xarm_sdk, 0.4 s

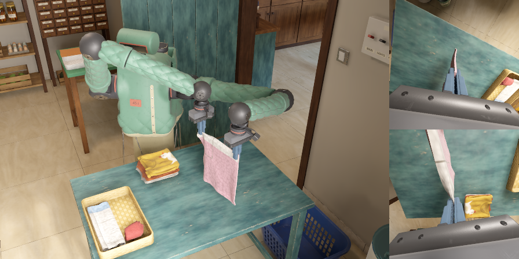R 540 326 311, 0 0 -100, 60 -80 0, 4. L 729 473 310, 0 0 -100, 60 -80 0, 3. Base. Camera 2047 321 1282, -84 -2 -54, -1 100 -1
right.set_servo_cartesian([539.9, 325.6, 310.7, -179.9, -0.2, 37.1])
right.set_gripper_position(31)
left.set_servo_cartesian([729.1, 472.6, 310.4, 179.8, 0.1, 36.9])
left.set_gripper_position(22)
base.move(0.0, 0.0, 0.0)

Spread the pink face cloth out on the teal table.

right.set_servo_cartesian([543.3, 320.7, 297.8, -179.9, -0.1, 37.0])
right.set_gripper_position(0)
left.set_servo_cartesian([732.4, 467.7, 297.5, 179.9, 0.1, 36.9])
left.set_gripper_position(0)
